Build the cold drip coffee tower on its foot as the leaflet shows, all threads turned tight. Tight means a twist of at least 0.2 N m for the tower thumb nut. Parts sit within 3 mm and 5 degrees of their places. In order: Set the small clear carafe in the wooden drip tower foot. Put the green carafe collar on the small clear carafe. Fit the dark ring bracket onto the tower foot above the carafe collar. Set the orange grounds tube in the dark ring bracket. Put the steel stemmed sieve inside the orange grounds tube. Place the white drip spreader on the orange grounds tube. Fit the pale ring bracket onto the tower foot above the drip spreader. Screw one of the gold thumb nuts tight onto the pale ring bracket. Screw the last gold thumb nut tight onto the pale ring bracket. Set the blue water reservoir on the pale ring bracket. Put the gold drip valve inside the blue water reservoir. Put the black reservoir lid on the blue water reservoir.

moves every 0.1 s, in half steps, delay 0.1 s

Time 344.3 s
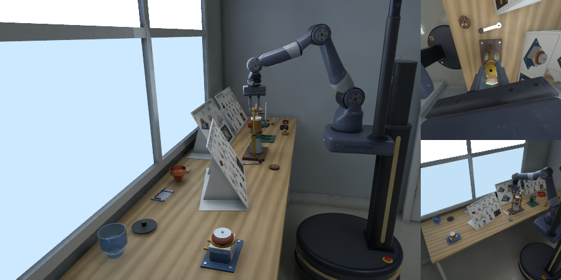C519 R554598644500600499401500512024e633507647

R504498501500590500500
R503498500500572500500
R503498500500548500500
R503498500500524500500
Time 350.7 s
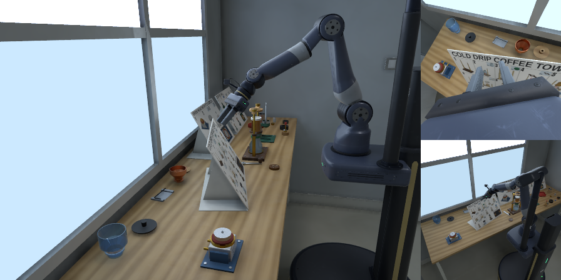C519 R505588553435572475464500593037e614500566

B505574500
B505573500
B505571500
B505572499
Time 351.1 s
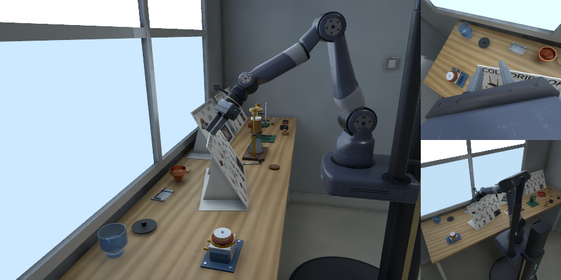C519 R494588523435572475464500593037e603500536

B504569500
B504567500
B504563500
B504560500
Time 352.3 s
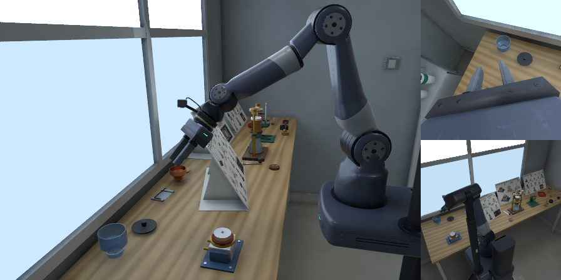C519 R467588453435572475464500593037e576500464

B502518500
B501512500
B500506500
hold
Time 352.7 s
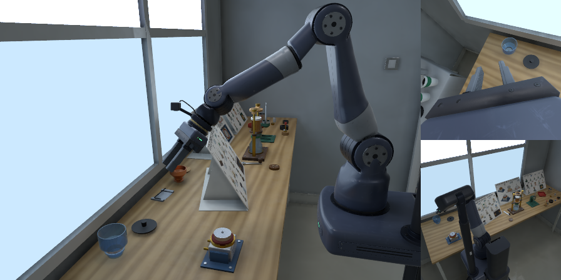C519 R464588447435572475464500593037e574500460

hold
hold
hold
R490512505
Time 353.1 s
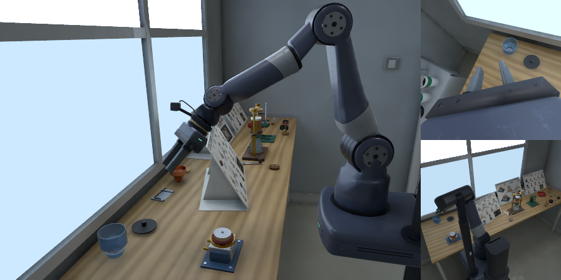C519 R464588446435572475464500593037e573500459

R476526509
R458544514
R444558518500500500540
R436570521500502500540
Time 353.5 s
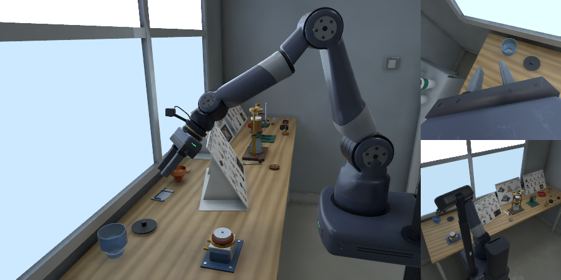C519 R459594448435572475464500593037e566503460

R433572521500502500540
R432572523500500500540
R432572523500500503540
R433572521500502503540
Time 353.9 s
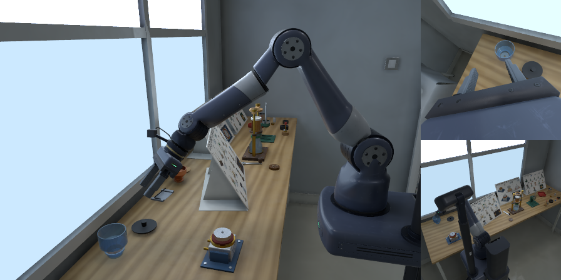C519 R442612453436572475464500593073e544519463

R435570520500502500532
R440564519
R450552517
R464538514
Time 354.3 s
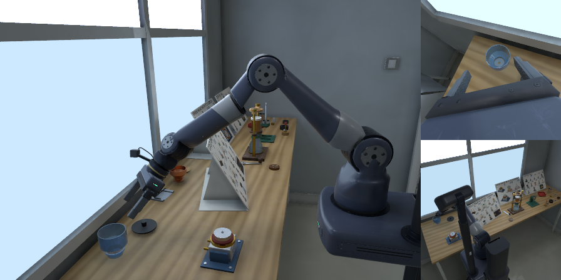C519 R430626456436573476465500594105e534531465

R476522509
R489510504
hold
hold
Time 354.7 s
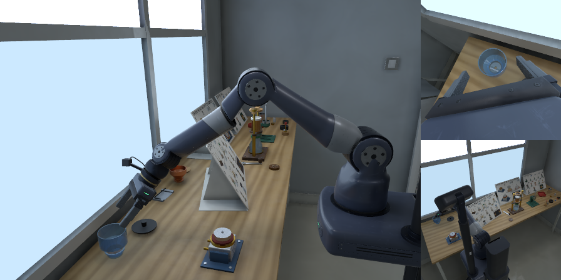C519 R423632458435572476465500594110e529538466

hold
hold
hold
R503498500
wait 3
R494514498
R486530495500500503500
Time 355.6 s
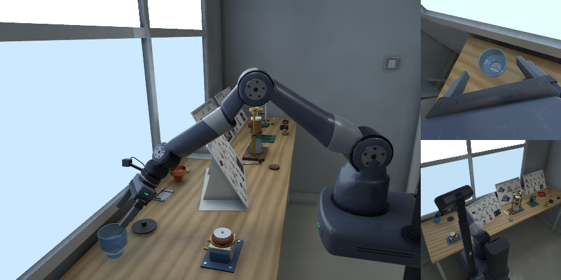C519 R423632457435572476465500594110e528540466

R481540494
R481538494
R484536494
R486530495
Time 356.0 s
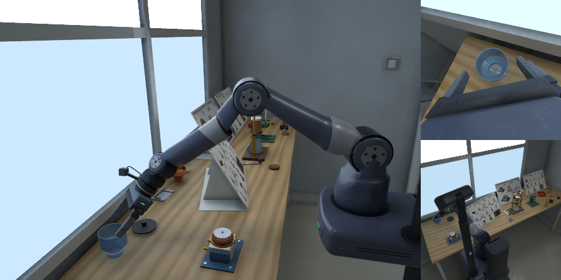C519 R419640456435572476465500594110e525546465

R488524495
R488524495
R490524496
R491520498
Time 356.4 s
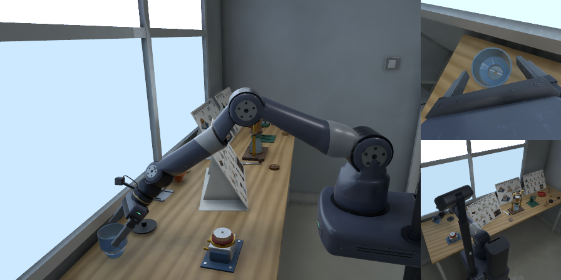C519 R416647455435572476465500594110e521554465

R496510499
hold
hold
R503498500500500500460
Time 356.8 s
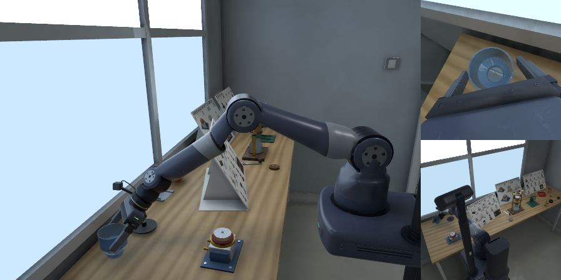C519 R415650454435572476465500594110e520556465

R503498500500500500460
R501498501500500500460
R501498501500500500460
R501498501500500500460
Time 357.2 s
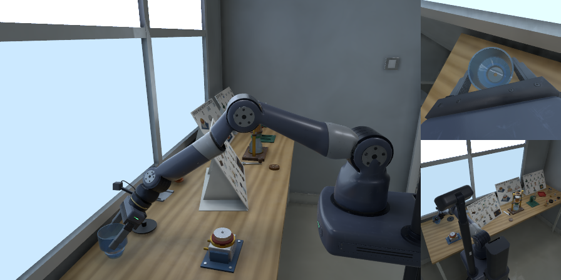C519 R415650454435572476465500594085e520556465

R503498500500500500490
R503498500500500500490
R503498500500500500490
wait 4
R503480503
R507462504
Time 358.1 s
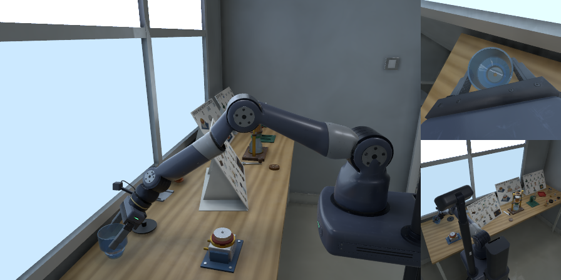C519 R415650454435572476465500594085e520556464

R525442514500506500500
R547434523500510500500
R563426532499512501500
R572428537500514500500
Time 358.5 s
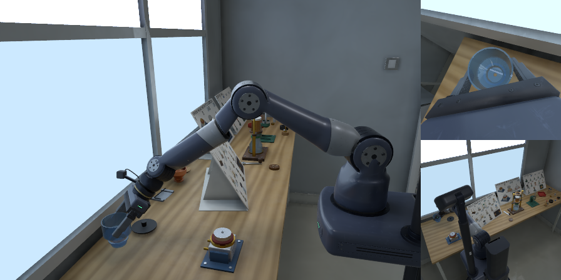C519 R421637457433572479470500595085e528540465

R575426539500516500500
R576426538500516500500
R575430537500516500500
R573430538501516499500
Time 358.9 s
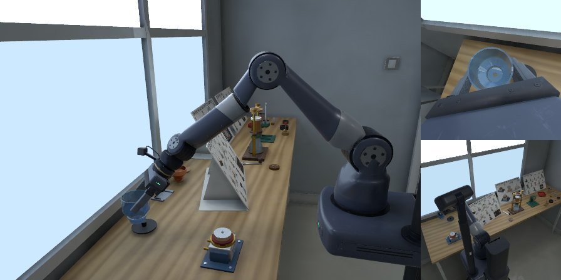C519 R435623465431571486480500598085e538525466

R576428538501516499500
R576430538500516500500
R576428538500516500500
R575428539500514500500
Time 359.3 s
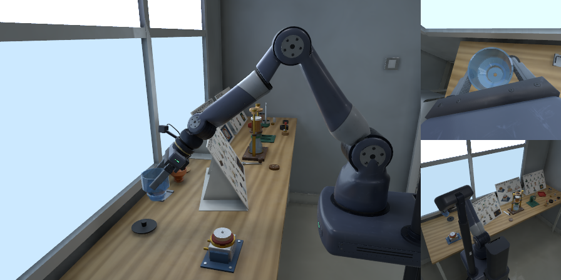C519 R453606474430571496493500600085e559508466

R575428539500514500500
R575430539500516500500
R573430538500516500500
R572430537500516500500
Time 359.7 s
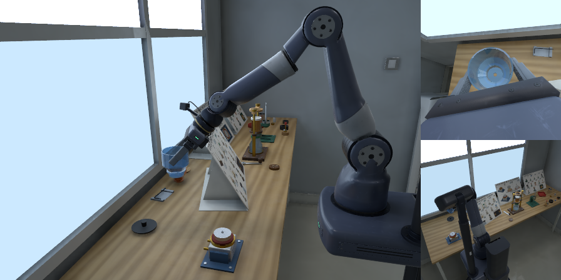C519 R469591482430571503504500600085e579498465

R566436534501516499500
R557446529501512499500
R541462523500508500500
R528474517500506500500
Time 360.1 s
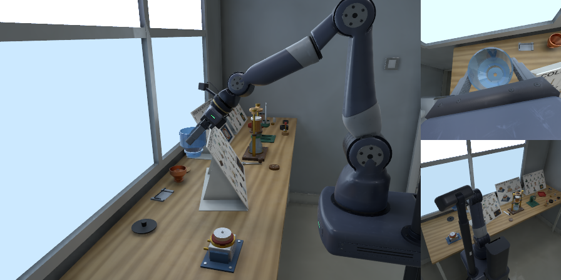C519 R482578488431571510514499599085e594495462

R513486509
hold
hold
hold
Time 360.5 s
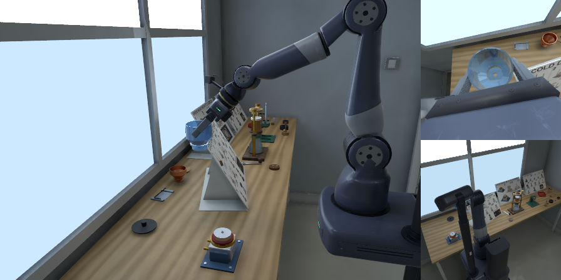C519 R484576490431571511516499599085e596494461

hold
hold
hold
R500500500
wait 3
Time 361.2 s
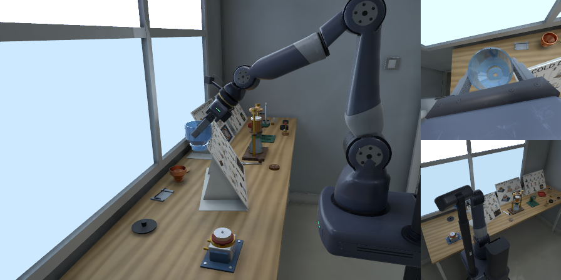C519 R484576490431571511516499599085e596495461

B500499500
B499494500
B497487500
B495480500
B493474500
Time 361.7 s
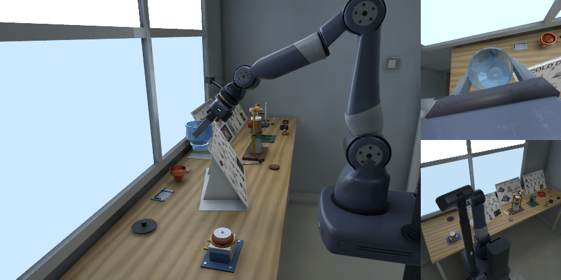C519 R486576493431572512516499599085e598495466

B492468499
B490462499
B489456500
B488450500
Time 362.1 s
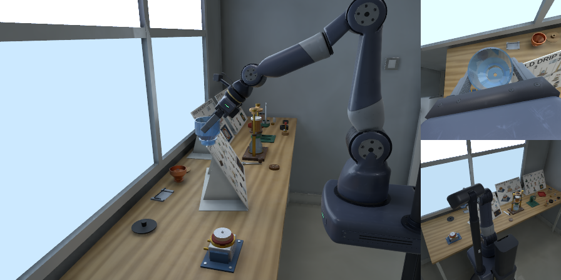C519 R492576504431572512516499599085e604495476

B487446499
B485442499
B484439500
B484435500
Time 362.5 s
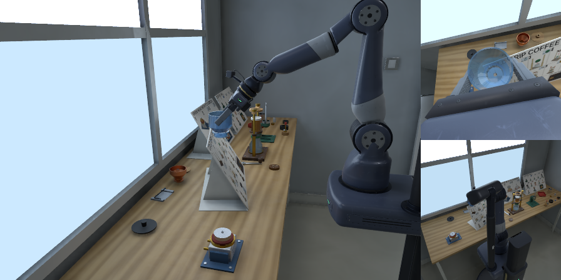C519 R505576525431571512516499599085e617495496

B483433499
B483432499
B483431499
B483429500
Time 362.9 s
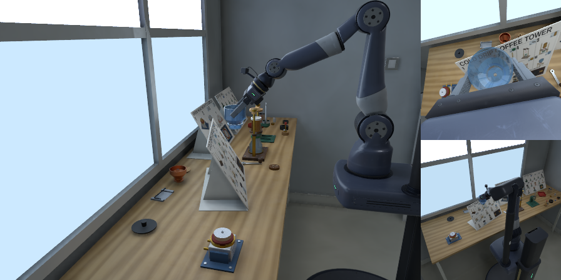C519 R523576554431571512516499599085e636495528

B483430500
B482430499
B483434499
B484436499
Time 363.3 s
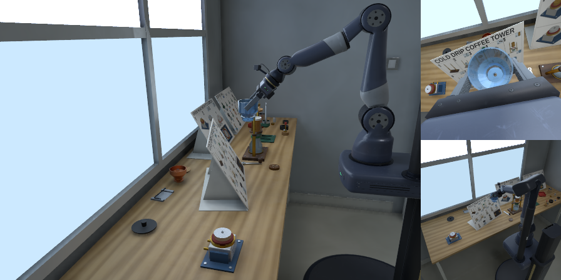C519 R539576582431571512516499599085e652495555

B484437499
B485441499
B487446500
B488449500
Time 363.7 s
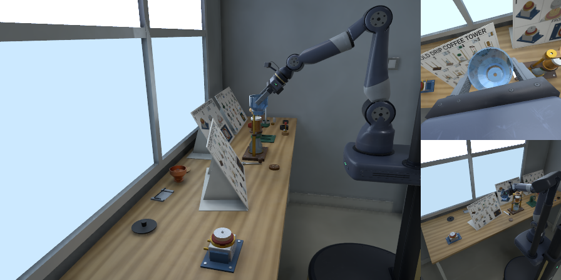C519 R554576605431571512517499599085e666495578

B489454500
B490461500
B491467500
B493472499
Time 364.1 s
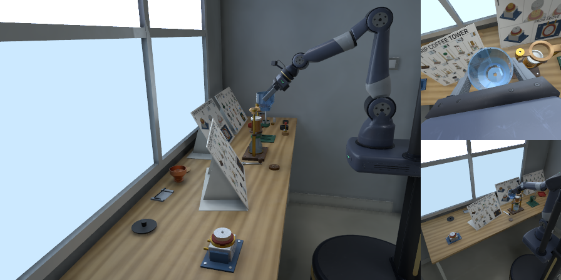C519 R563576621431571512516499599085e674495590

B495478499
R500500500 B496485500
B498493500
hold
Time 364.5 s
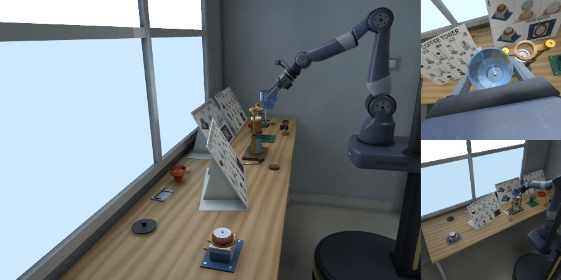C519 R568576630431571512517499599085e680495599

hold
hold
hold
hold
hold
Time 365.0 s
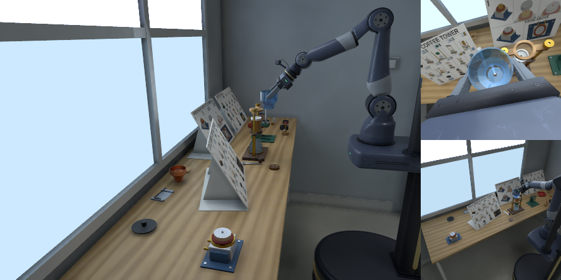C519 R568576630431571512517499599085e680495599

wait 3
R495500514
R491502532
R485506548
R480506562
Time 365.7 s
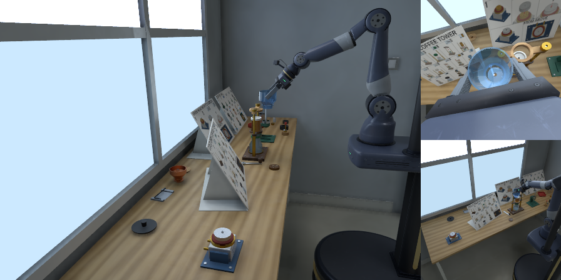C519 R566577635431572512517499599085e676495602

R476508572
R476508572
R476508572
R477508568500500500500
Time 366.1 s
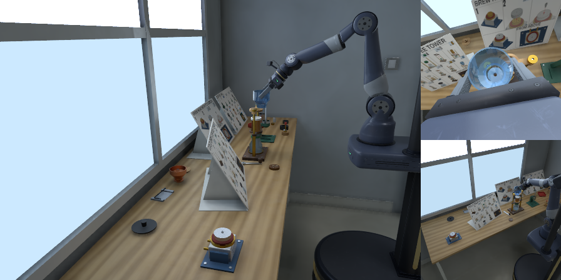C519 R560579651431572512516500599085e667498609

R482508556
R488510540
R493512523500502500500
R498514509
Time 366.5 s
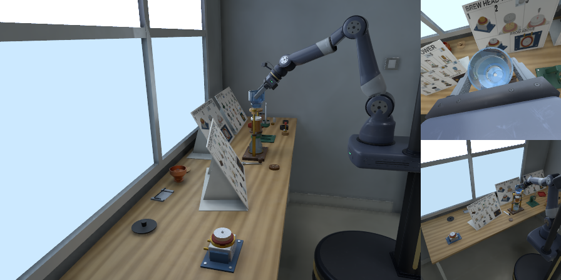C519 R557582660431572512517500599085e661501614

hold
hold
hold
hold
R501504499500498500500
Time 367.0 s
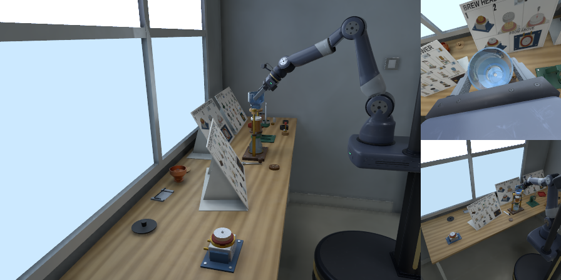C519 R557583660432572512517500599085e661501615

R501510499
R503518500
R503520500
R503516500
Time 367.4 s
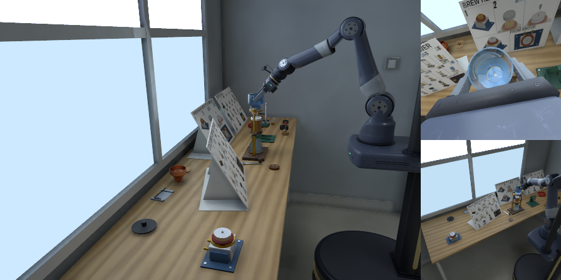C519 R557586660431572512516500599085e659502615

R501512501
hold
hold
R501502499501500499513
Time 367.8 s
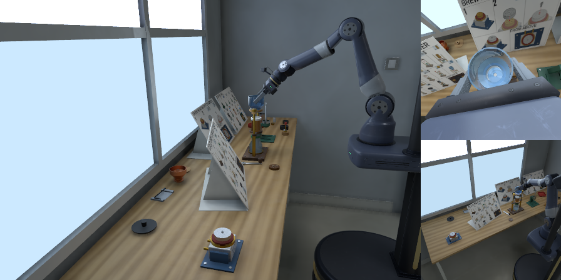C519 R557587660431572512516500599085e659502616

hold
hold
R501498501
hold
hold
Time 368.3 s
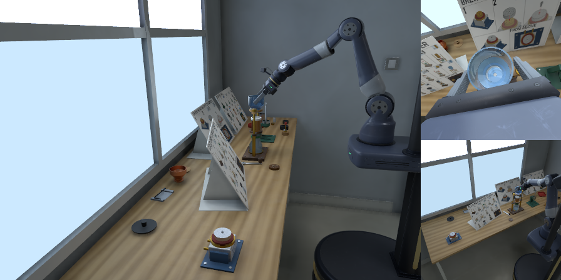C519 R557588661432572512516499599098e659502616

hold
R510482498
R520466496
R528452498
R534450506
